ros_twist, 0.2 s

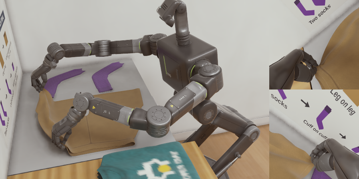R 685 -363 903, 2 -1 -100, 97 -23 2, 0, tips 16 50 120, 22 58 126, 4 54 124, -13 51 122, -28 53 109. L 690 76 861, 2 0 -100, -97 22 -2, 0, tips 14 -50 120, 22 -59 126, 4 -58 125, -12 -52 122, -27 -54 109. Base. Camera 860 1222 1746, -35 -79 -50, -90 43 -5

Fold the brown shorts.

right_twist: {linear: {x: -0.103, y: 0.027, z: 0.120}, angular: {x: -0.04, y: -0.15, z: 0.03}}
right_gripper: {position: 0.000}
right_thumb: {thumb_x: 0.000, thumb_y: 0.000, thumb_z: 0.000}
right_index: {index_x: 0.000, index_y: 0.000, index_z: 0.000}
right_middle: {middle_x: 0.000, middle_y: 0.000, middle_z: 0.000}
right_ring: {ring_x: 0.000, ring_y: 0.000, ring_z: 0.000}
right_little: {little_x: 0.000, little_y: 0.000, little_z: 0.000}
left_twist: {linear: {x: -0.057, y: 0.013, z: 0.061}, angular: {x: -0.02, y: -0.12, z: 0.00}}
left_gripper: {position: 0.000}
left_thumb: {thumb_x: 0.000, thumb_y: 0.000, thumb_z: 0.000}
left_index: {index_x: 0.000, index_y: 0.000, index_z: 0.000}
left_middle: {middle_x: 0.000, middle_y: 0.000, middle_z: 0.000}
left_ring: {ring_x: 0.000, ring_y: 0.000, ring_z: 0.000}
left_little: {little_x: 0.000, little_y: 0.000, little_z: 0.000}
cmd_vel: {linear: {x: 0.000, y: 0.000}, angular: {z: 0.00}}
